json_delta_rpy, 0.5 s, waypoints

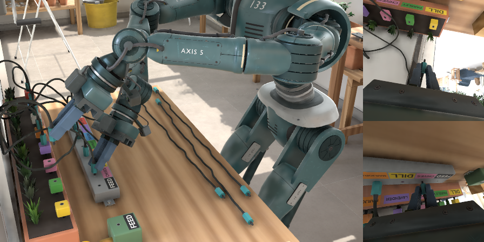R 594 146 56, 63 34 -70, -47 88 0, 14. L 694 330 265, 71 -5 -70, 7 100 1, 14. Base. Camera 767 1131 688, -33 -82 -46, -93 37 0

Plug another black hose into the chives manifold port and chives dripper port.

{"right": {"position": {"x": -3.1, "y": -2.8, "z": -31.6}, "rotation": {"roll": -1.1, "pitch": 2.6, "yaw": -0.4}, "grip": 0.00}, "left": {"position": {"x": 0.4, "y": -0.5, "z": 0.0}, "rotation": {"roll": 0.0, "pitch": -0.1, "yaw": 0.0}, "grip": 0.00}, "base": {"forward": 0.1, "left": 0.0, "turn_left": 0.0}}
